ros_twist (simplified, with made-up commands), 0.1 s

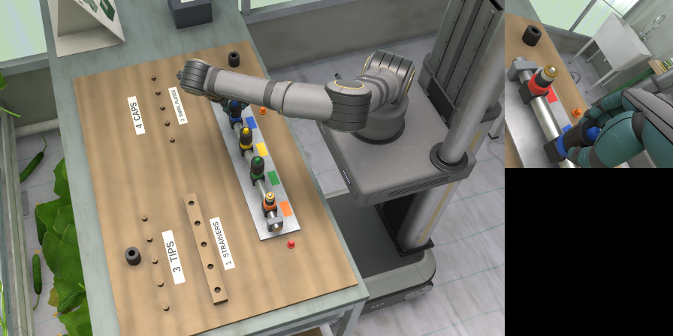R 392 -98 91, 0 0 -100, -93 -38 0, 23, tips 12 20 104, 20 56 105, 6 55 105. Base. Camera 626 767 1135, -17 -54 -82, -95 30 0

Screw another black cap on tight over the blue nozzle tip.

twist: {linear: {x: 0.000, y: 0.000, z: 0.000}, angular: {x: 0.03, y: -0.09, z: -0.16}}
gripper: {position: 0.008}
thumb: {thumb_x: 0.000, thumb_y: 0.000, thumb_z: 0.000}
index: {index_x: 0.000, index_y: 0.000, index_z: 0.000}
middle: {middle_x: 0.000, middle_y: 0.000, middle_z: 0.000}
cmd_vel: {linear: {x: 0.000, y: 0.000}, angular: {z: 0.00}}
